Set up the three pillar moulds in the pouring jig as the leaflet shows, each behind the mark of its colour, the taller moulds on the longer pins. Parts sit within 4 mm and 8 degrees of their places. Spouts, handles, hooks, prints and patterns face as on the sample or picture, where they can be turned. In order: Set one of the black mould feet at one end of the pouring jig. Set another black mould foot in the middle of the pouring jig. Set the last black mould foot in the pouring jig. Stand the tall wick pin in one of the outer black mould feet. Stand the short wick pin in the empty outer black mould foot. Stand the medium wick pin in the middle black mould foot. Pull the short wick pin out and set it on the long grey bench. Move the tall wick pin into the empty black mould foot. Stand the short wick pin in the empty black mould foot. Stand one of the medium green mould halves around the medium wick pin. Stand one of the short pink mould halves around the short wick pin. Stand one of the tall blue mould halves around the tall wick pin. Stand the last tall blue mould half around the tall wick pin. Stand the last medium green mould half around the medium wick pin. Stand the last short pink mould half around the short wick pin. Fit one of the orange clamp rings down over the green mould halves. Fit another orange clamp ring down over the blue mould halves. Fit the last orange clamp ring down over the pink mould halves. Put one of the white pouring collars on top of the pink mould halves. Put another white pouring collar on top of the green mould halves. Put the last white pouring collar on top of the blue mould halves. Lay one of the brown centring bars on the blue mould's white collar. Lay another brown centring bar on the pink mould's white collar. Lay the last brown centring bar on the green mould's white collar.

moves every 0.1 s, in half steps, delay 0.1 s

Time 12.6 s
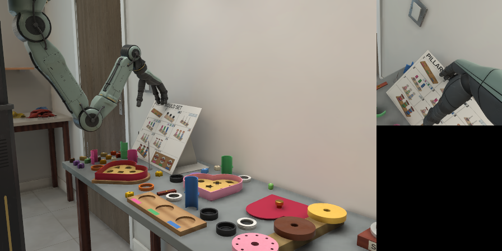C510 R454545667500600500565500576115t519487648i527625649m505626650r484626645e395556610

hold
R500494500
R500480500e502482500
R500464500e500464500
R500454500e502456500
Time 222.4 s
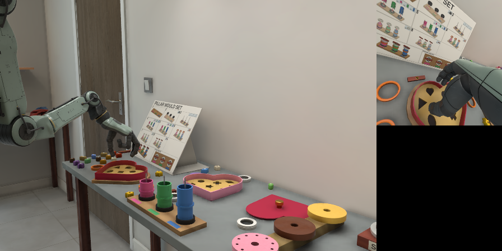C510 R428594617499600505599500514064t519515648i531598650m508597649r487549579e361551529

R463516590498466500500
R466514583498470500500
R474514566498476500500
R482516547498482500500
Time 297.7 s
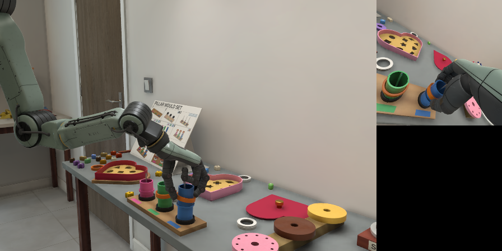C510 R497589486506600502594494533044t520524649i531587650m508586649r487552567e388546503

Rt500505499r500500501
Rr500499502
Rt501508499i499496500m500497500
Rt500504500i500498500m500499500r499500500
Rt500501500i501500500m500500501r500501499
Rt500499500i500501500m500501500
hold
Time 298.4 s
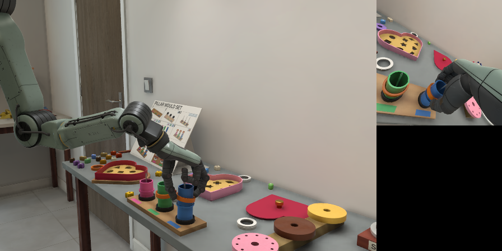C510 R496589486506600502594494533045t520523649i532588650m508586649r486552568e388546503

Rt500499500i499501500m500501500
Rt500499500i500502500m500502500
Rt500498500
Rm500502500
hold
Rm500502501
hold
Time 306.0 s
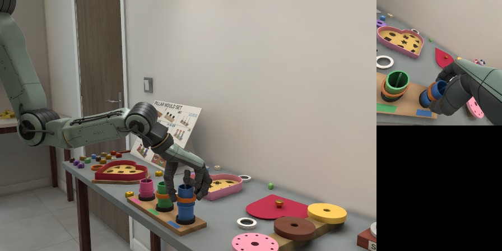C510 R497592486501600500594499533053t519519649i531592650m508591650r487551567e390545503

Rt500495500i500505500m500505500r500499504
Rr500498506
Rt500498500i500501500m500501500r500499508
Rt500501500r500499507
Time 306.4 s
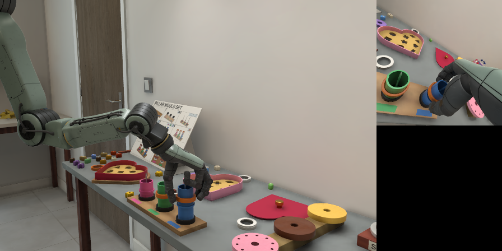C510 R497592486501600500594499533061t519516649i531596650m508596650r487550570e390545503

Rr500499506
Rr500499504
hold
Rr500500501
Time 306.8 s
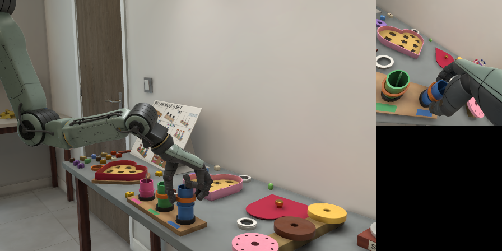C510 R497592486501600500594499533060t519517649i531596650m508595650r487549579e390545503

R500498500
R500492500502500498500r500500501
R500484500503500496500
R498480500501500494500
R498480502501500494500
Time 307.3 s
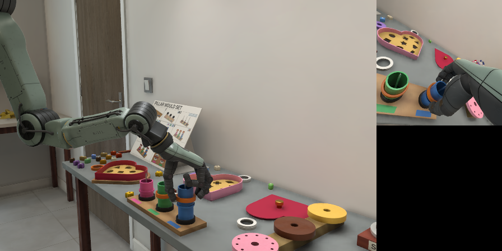C510 R498590486502600501594497533060t519517649i531596650m508595650r487549580e390545503

R498486502
hold
hold
hold
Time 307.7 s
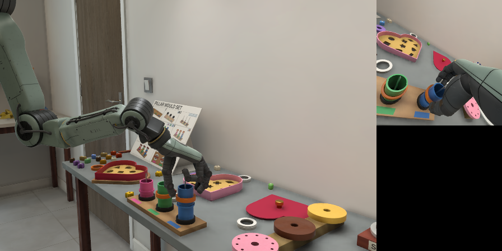C510 R497587487505600502594495533060t519517649i531596650m508595650r487549580e389546503

Rt500503500i500496500m500497500
R498498502t500505500i500495500m500495500
R498498502500500498500i500495500m500495500
Rt500504500i500495500m500495500
Rt500504500i500495500m500496500
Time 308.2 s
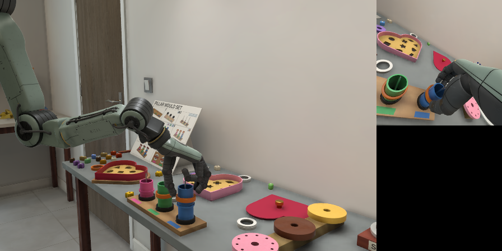C510 R497587487505600502594494533052t520520649i531591650m508591650r487549580e388546503

Rt500504500m500497500
R500508500t500501500i500499500m500499500
R500516500t500508499i499496499m500496499r500500498
R498518500t500501500i500499500m500499500r500499500
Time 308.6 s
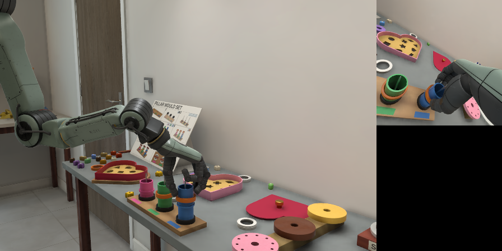C510 R497588487506600502594494533044t520524649i531587650m508587650r487549580e388546503

R498524500t500503500i500498500m500499500
R498532500t500505499i500498500m500498500r500500498
R498540500
R498548502r500500497
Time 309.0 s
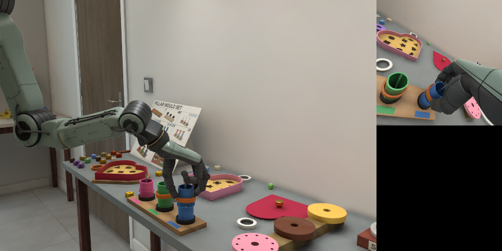C510 R497589486507600502594493533042t520524648i531586650m508586649r487548579e388546503

R496550501r500501497
R496544501
R498536502
R500520502501500504500
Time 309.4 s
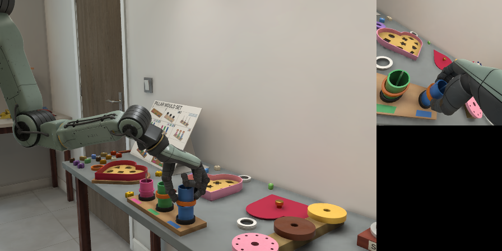C510 R497591486507600502594493533042t520525648i531586650m508586649r487549575e387546503

R502506502
R502506502
R500506502
Rm500499500
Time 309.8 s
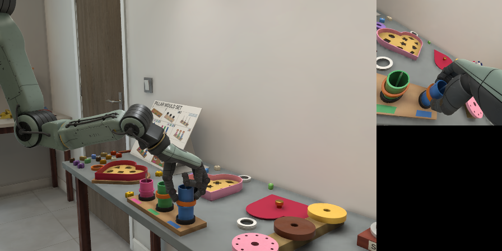C510 R497591486505600502594494533042t520525648i531585650m508585649r487549575e388546503

hold
hold
Rr500500499
hold
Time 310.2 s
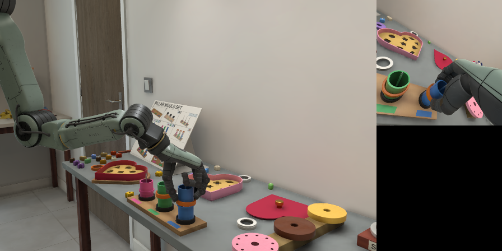C510 R497591486505600502594494533041t519525648i531585650m508585649r487549575e388546503

Rt501504500m500499500
R500502500t500501500i500499500
R500500500t500499500i500501500m500501500r500500501
R502500500
Rt500499500i500501500m500501500
R500500500t500499500i500502500m500502500
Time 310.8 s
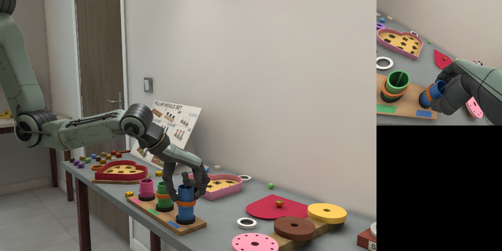C510 R497591486505600502594495533044t519524648i531586650m508586649r487549575e388546503

Rt500498500m500502500
Ri500502500
Rt500498500
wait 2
R500480500t500497500i500504500m500504500r500500501
R500460502t500493500i500508500m500508500r500499503
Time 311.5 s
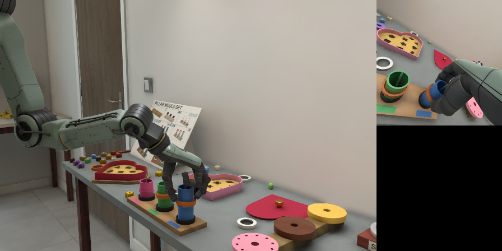C510 R497591486505600502594494533048t519521648i531589650m508588649r487549575e388546503

R496456507i500508500m500509501r500499504
R488460518500498500500t500496501
R475472542500494502500r500500502
R462486565500490502500m500501500
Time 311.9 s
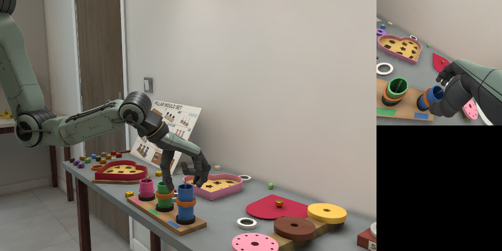C510 R496582488506600502594494533063t519515648i531597650m508597650r487548578e388546504

R452498584500488502500r500500501
R446504591502488502500
R446508591502488502500
R446508591500488502500
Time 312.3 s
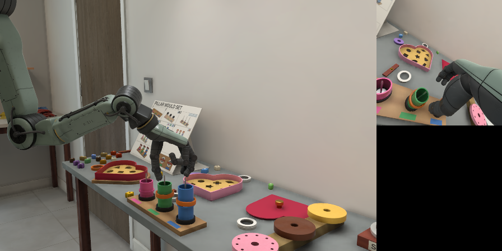C510 R485580505504600502591495541064t519515649i531597650m508598650r487548580e378549510

R446508591500488502500
R446508593502488502500
R446508593502488502500
R446508591502488500500
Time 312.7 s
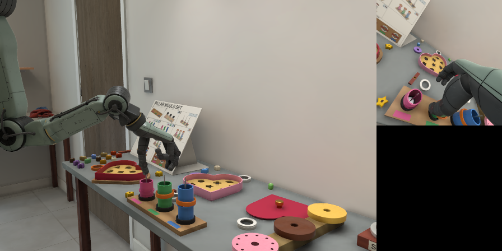C510 R473582526503600501587497549064t519515649i531597650m508598650r487548580e366552516

R446508591502490500500
R446508591502490502500
R446508591500490502500
R446508591500490502500
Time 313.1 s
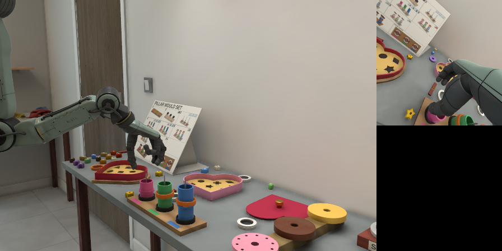C510 R460584546502600501583497556064t519515649i531597650m508598650r487548580e355552517

R446508591502490500500
R446508591502490500500
R444508590502490502500
R444510590502490502500
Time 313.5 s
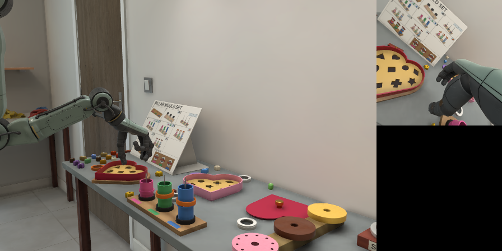C510 R448586566502600500579498562064t519515649i531597650m508598650r487548580e348552514

R444510590502492500500
R442510590502492500500
R440510590502492502500
R441512588502492502500
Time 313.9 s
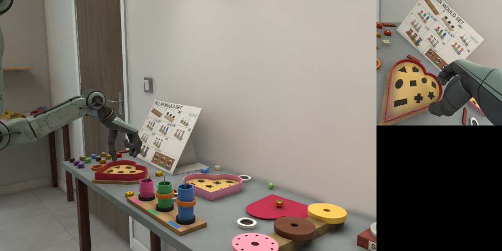C510 R434588586501600500574499567064t519515649i531597650m508598650r487548580e348552512

R441514586502492500500
R438514583502492500500
R434516582502494502500
R430520579502494502500
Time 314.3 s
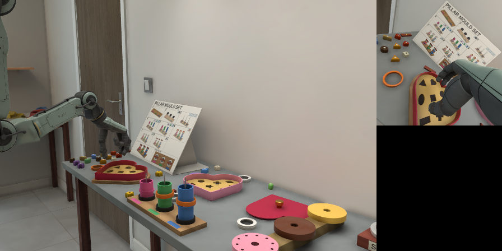C510 R420591605501600500570499571064t519515649i531597650m508598650r487548580e352552513

R429522573502494502500
R431524565500494502500
R444524552
R460526536502496500500
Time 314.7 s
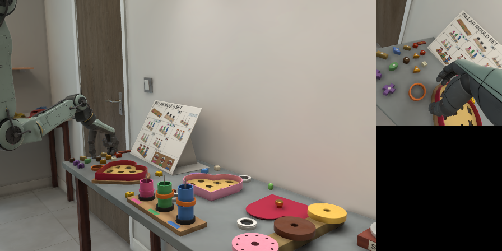C510 R404595621500600500567500574064t519515649i531597650m508598650r487548580e355552517

R477528522
R490530510502498502500
R498520502
hold
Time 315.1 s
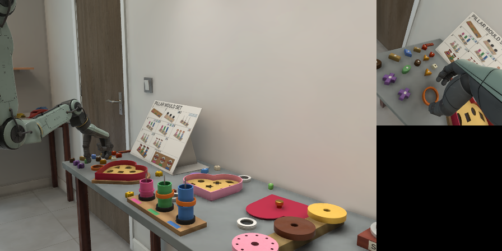C510 R398602627500600500566500575064t519515649i531597650m508598650r487548580e356552519

R500502500
R500500500
R502502500
R502516500
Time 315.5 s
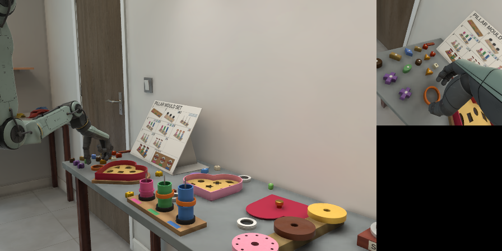C510 R398603627500600500566500575064t519515649i531597650m508598650r487548580e355552519

R502530500
R500532500
R500526500
R500516498
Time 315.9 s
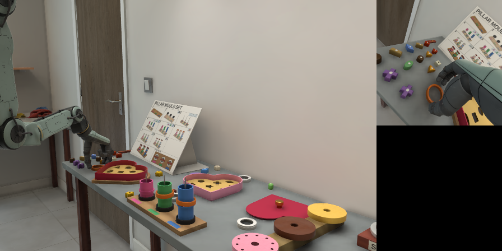C510 R398609627499600500566500575064t519515649i531597650m508598650r487548580e355552519

hold
hold
hold
Rt500503500i500496500m500496500
Rt500507500i500493500m500493500
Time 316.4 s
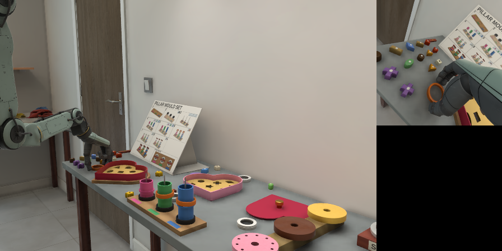C510 R398610627500600500566500575064t519515649i531597650m508598650r487548580e355552519

Rt500510500i500495500m500490500
Rt500504500i500495500m500494500
Rt500500499i500499500m500499500
Rt501504499i499497500m500498499r500500499
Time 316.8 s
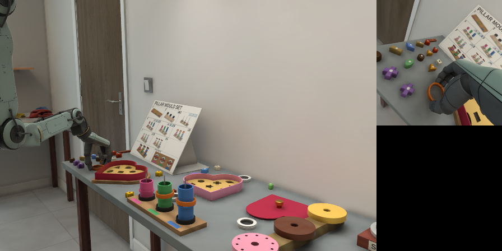C510 R398610627500600500566500575053t519519649i531592650m508591651r487548580e355552519

Rt501509499i499496500m500497499r500500496
Rt501511499i499495499m500496498
Rr500500496
Rt500511499i500493499m500494499r500500497
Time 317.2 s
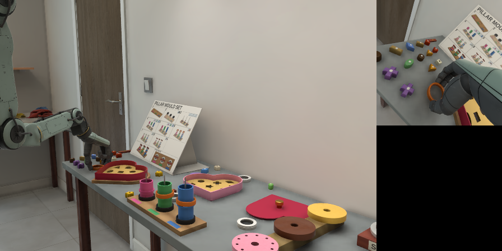C510 R398610627500600500566500575052t519520649i531591650m508591650r487548576e355552519

Rr500500497
Rr500500497
Rr500501497
R500490500
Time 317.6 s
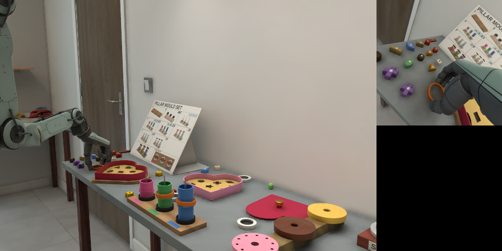C510 R398610627500600500566500575051t519520649i531590650m508590650r487548572e355552519

R500472502i499495499r500501497
R505454495
R516442481
R530440463r500501498
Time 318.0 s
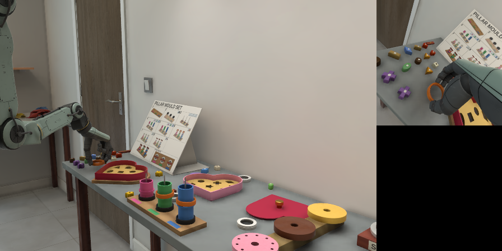C510 R399603626500600500566500575051t519520649i531591650m508590650r487550569e355552519

R546446444
R557456432
R560466427
R563474423
